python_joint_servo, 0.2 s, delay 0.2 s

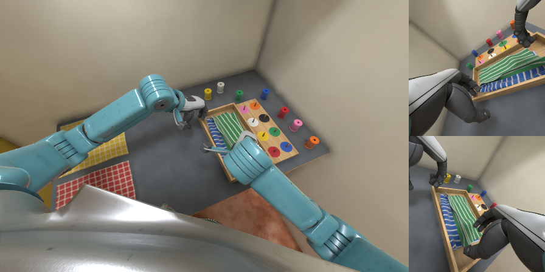R joints 30 8 -61 122 -11 -112 75, 379 -17 892, 3 12 -99, 96 -30 0, 47, tips 15 16 125, 21 78 125, 4 78 126. L joints 34 37 -40 118 34 -76 23, 465 148 892, 0 0 -100, -88 47 0, 47, tips 15 -16 125, 21 -78 126, 4 -78 126. Torso joints 324. Base. Camera 128 19 1366, 51 15 -85, 27 -96 0
right.servo_j([0.519, 0.144, -1.064, 2.133, -0.196, -1.958, 1.314])
right.gripper.move(0.047)
right.move_thumb(0.015, 0.016, 0.125)
right.move_index(0.021, 0.078, 0.125)
right.move_middle(0.004, 0.078, 0.126)
left.servo_j([0.587, 0.637, -0.692, 2.059, 0.591, -1.331, 0.394])
left.gripper.move(0.047)
left.move_thumb(0.015, -0.016, 0.125)
left.move_index(0.021, -0.078, 0.126)
left.move_middle(0.004, -0.078, 0.126)
torso.move(0.324)
base.move(0.000, 0.000, 0.000)

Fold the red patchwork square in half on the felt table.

right.servo_j([0.557, 0.213, -1.077, 2.216, -0.145, -1.952, 1.194])
right.gripper.move(0.059)
right.move_thumb(0.015, 0.010, 0.125)
right.move_index(0.021, 0.083, 0.125)
right.move_middle(0.004, 0.083, 0.126)
left.servo_j([0.454, 0.649, -0.669, 2.293, 0.350, -1.494, 0.682])
left.gripper.move(0.058)
left.move_thumb(0.015, -0.011, 0.125)
left.move_index(0.021, -0.083, 0.126)
left.move_middle(0.004, -0.083, 0.126)
